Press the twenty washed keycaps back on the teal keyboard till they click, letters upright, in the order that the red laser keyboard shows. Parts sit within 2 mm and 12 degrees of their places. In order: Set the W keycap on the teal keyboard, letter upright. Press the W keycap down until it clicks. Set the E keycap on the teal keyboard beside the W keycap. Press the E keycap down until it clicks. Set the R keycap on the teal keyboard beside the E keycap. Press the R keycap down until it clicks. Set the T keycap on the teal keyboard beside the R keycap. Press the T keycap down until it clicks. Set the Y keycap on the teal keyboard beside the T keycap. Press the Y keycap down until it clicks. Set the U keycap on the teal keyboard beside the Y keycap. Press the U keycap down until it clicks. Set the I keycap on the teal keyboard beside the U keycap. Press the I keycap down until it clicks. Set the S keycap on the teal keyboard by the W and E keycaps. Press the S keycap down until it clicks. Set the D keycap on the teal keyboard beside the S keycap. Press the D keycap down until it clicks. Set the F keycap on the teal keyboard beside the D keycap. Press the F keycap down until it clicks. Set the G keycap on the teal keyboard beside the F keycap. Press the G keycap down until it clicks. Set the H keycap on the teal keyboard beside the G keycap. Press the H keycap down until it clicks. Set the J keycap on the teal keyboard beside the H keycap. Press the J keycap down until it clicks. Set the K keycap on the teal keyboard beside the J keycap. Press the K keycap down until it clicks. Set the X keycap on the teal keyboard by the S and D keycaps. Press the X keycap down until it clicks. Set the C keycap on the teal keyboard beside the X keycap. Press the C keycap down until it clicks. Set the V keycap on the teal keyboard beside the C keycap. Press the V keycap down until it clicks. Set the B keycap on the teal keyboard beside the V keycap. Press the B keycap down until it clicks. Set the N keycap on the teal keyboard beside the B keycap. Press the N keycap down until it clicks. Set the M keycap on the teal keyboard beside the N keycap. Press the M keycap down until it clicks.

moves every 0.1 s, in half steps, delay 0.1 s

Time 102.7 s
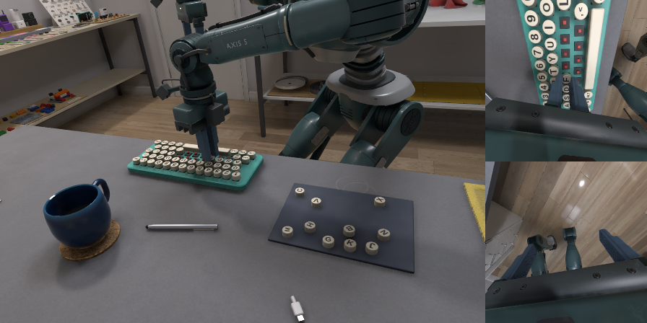C531 R460554496501600500458500591110e457511570 L472589400500600500561500580008e540519373

hold
hold
L500504500
L500510500
L500518500
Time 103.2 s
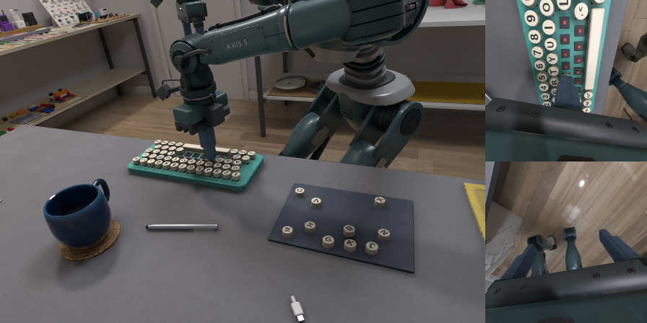C531 R460554496501600500458500591110e457511570 L472589400500600500561500580000e540519373

L500526500
L500532500
L502532501
L500520500
L500500500
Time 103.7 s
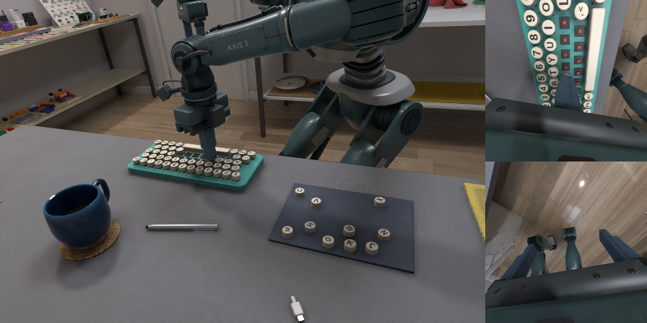C531 R460554496500600500458500591110e457511570 L472590400499600499560501580000e540520373

L500490500
hold
hold
hold
hold
L503494497500494500523e502488501
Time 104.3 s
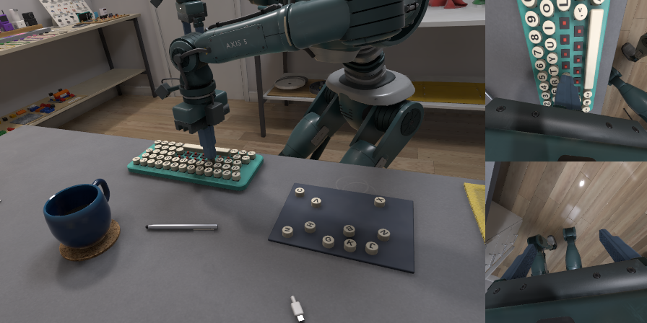C531 R460554496501600500458500591110e457511570 L472588400500600500561500580000e540519373

L508488490500486500500
L517486480500474500500
L527488469498460499500
L536488455498444499500
L543490445500430500500
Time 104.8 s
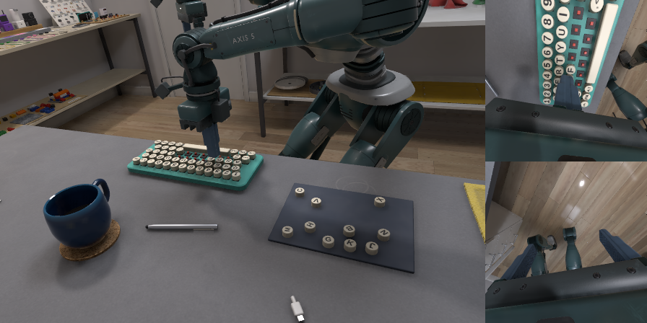C531 R460554496501600500458500591110e457511570 L476586396500600499545500589002e545517371

L552494437500420500500
L556498432501414498500e569498481
L556498430501412498500
L556498430500410500500
L559500429498410499500
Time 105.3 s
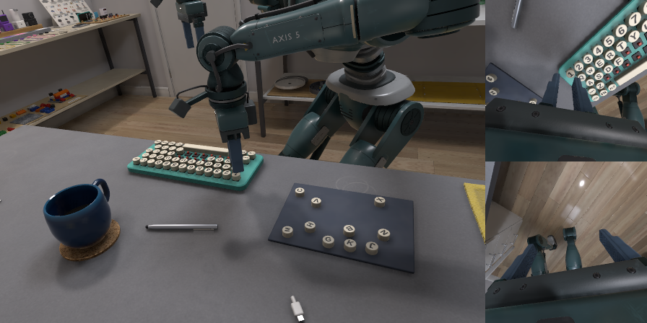C531 R460554496501600500458500591110e457511570 L489584380500600500474500597023e562517365

L556500430498412499500
L556500430498412499500e562506497
L556500430500410500500e557506500
L556502430500410500500e556512502
L556506430500412500500e547512503
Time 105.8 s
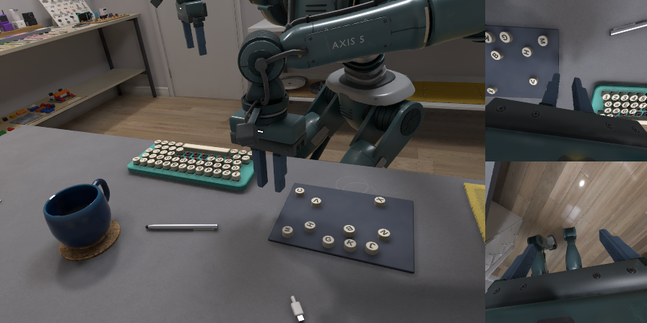C531 R460554496501600500458500591110e457511570 L505584361500600500412500547023e579520364

L553508435498418499500
L549512440498424499500
L542516448500432500500
L535518457500444500500
L525516468500460500500
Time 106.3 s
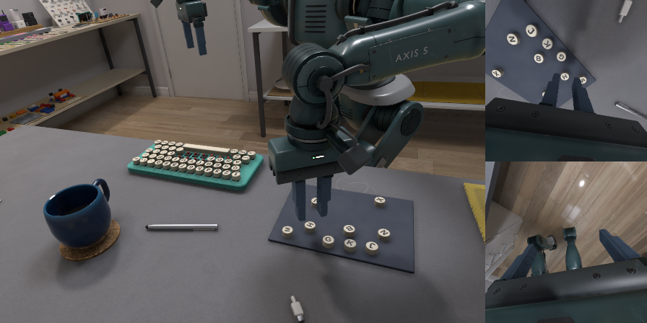C531 R460554496501600500458500591110e457511570 L518587345500600500403500475023e590524365

L518514476498472499500
L511510485498482499500
L506508494500490500500
hold
hold
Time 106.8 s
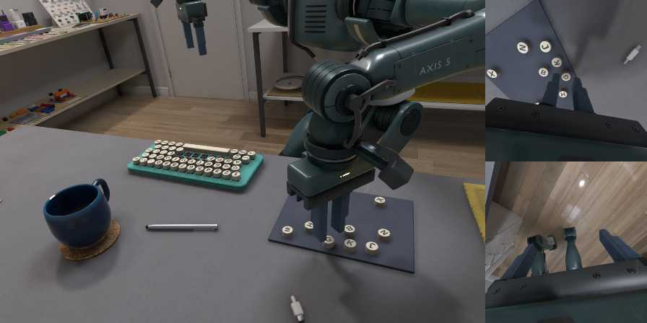C531 R460554496501600500458500591110e457511570 L523590339500600499412500452023e592525365

L501500498
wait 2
L497506501
L497514501
L500518500
L500516500499500502500
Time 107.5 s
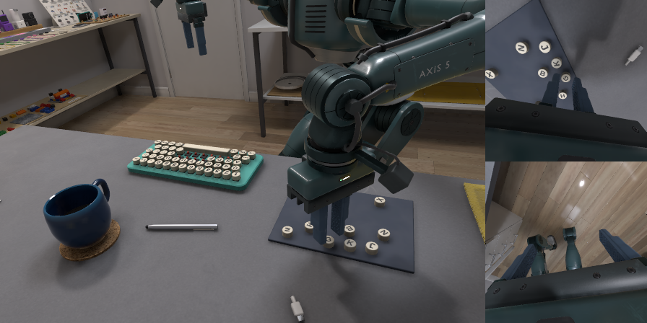C531 R460554496501600500458500591110e457511570 L523592339500600500412500452023e592525365

hold
L500502500
hold
hold
L500500500500500500477
hold
